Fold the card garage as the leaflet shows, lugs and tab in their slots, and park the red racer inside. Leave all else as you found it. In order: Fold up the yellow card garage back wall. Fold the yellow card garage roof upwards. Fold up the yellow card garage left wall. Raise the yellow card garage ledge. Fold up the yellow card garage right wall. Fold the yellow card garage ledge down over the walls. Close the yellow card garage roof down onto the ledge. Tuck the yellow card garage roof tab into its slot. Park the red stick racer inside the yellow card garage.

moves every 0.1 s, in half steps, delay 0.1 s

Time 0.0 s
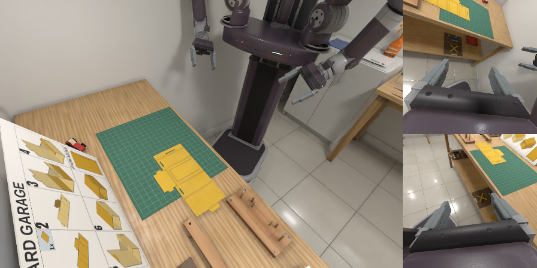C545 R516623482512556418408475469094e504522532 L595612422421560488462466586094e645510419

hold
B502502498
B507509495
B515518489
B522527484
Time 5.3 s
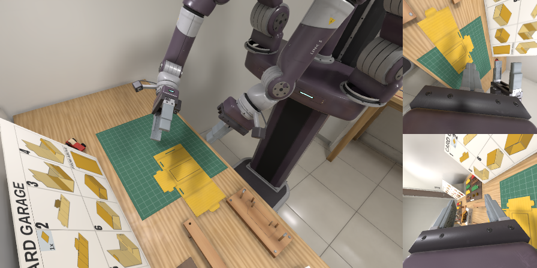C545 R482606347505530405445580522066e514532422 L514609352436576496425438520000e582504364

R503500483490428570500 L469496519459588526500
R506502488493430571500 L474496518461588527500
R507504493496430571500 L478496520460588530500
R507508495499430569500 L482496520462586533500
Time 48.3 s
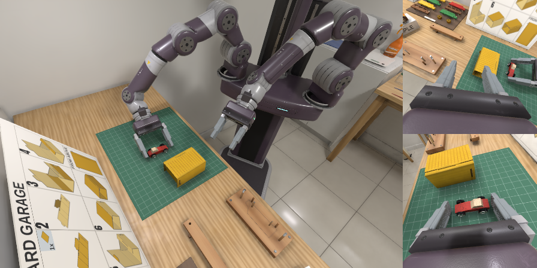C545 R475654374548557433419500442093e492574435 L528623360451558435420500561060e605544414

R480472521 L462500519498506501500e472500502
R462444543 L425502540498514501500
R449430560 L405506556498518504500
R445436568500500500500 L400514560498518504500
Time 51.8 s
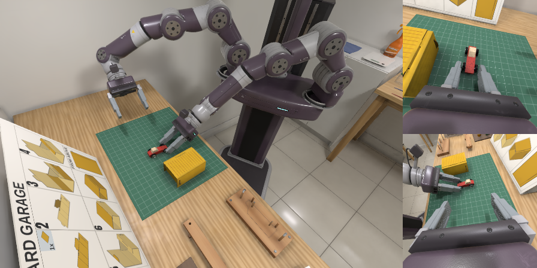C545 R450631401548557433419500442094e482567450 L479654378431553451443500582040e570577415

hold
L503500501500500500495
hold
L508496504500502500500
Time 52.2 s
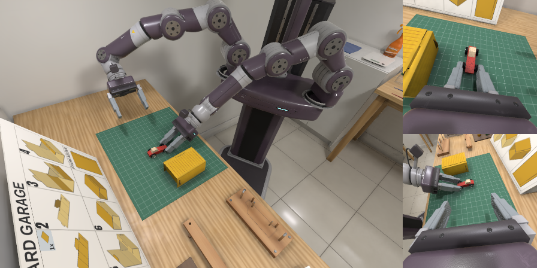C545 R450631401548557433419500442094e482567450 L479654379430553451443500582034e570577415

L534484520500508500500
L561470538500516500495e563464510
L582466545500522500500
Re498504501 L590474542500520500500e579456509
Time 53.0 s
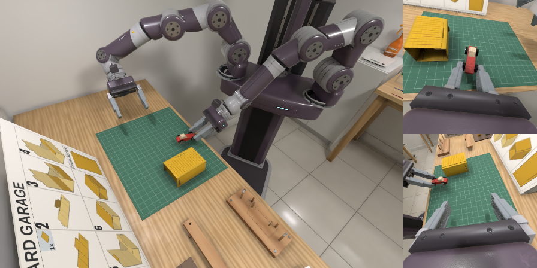C545 R450631401548557433419500442094e482568450 L511647390424553462455500589034e596561418

L589510463499478498500
L571512448498476501500
L547514445498478501500
L526514453499480498500
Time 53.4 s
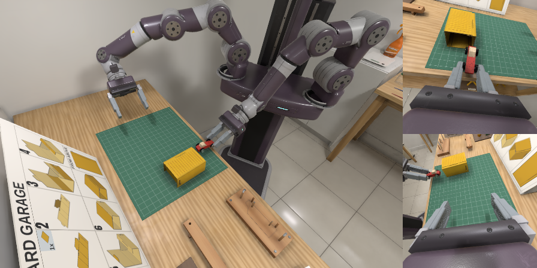C545 R450631401548557433419500442094e482568450 L525650381431553451442500581034e598559417

L513508469499486498500
L507502485500492500500
hold
L502498499
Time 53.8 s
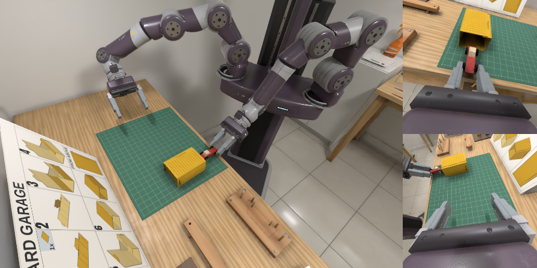C545 R450631401548557433419500442094e482568450 L527651377435553446436500577034e596560416

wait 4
L501498502
hold
hold
hold
L480502489e477504492
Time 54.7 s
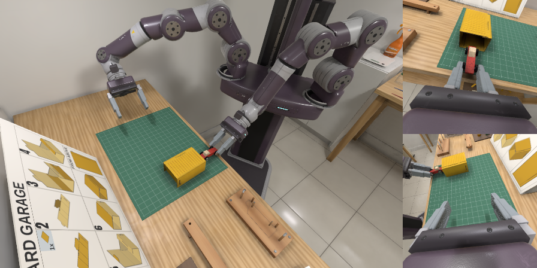C545 R450631401548557433419500442094e482568450 L526651377435553446436500577034e596560416

L457506474
L447508462
L443502457
L444500454
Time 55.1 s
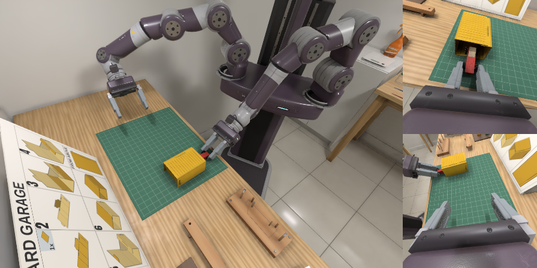C545 R449631401548557433418500442094e482568450 L517653371435553446436500577034e591562413

L448500456
L461500469
L477502482498500501514
L493502493498500501507
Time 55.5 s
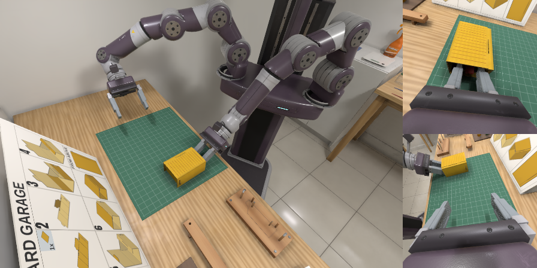C545 R450631401548557433419500442094e483567450 L507653363435553446436500577036e585567408

L503502501500500500495
L513500508
L525496519
L542480532
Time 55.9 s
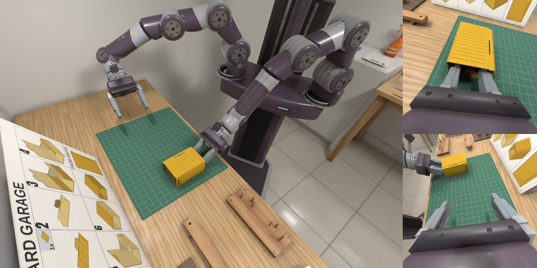C545 R450631401548557433419500442094e482568450 L509653364435553446436500577043e585566408

L553458541
L552438540
L543428534
L533424523
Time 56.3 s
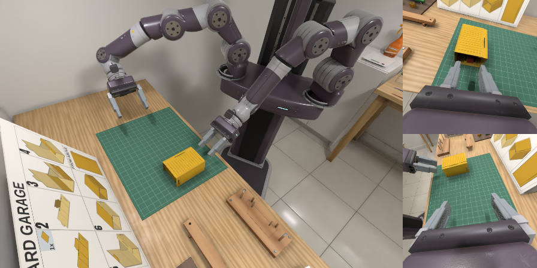C545 R450631401548557433419500442094e482568450 L518642372434553446436500577043e595555414

L524428517
L515448511500500500500
L508474504
hold
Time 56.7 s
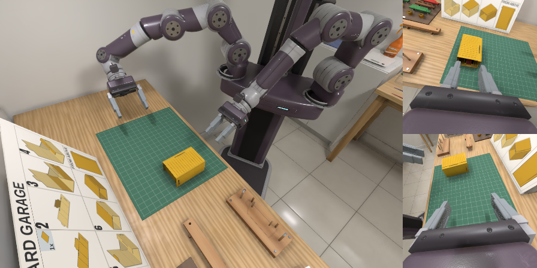C545 R450631401548557433419500442094e482568450 L522631375434553446437500577043e601547416

L503498501
hold
hold
hold
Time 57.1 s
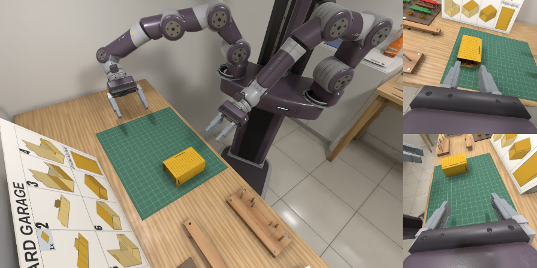C545 R450631401548557433419500442094e482568450 L522631375434553446436500577043e601546416

hold
hold
hold
hold
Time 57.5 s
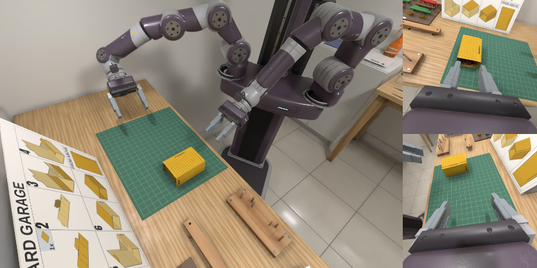C545 R450631401548557433419500442094e482568450 L522631375434553446436500577043e601546416

hold
hold
hold
hold
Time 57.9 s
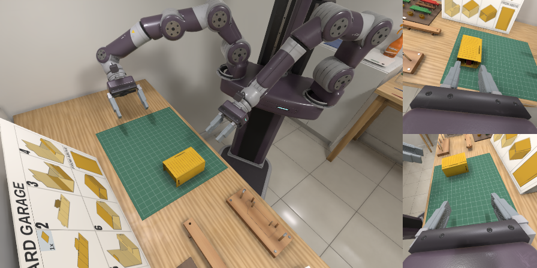C545 R450631401548557433419500442094e482568450 L522631375434553446436500577043e601546416

done
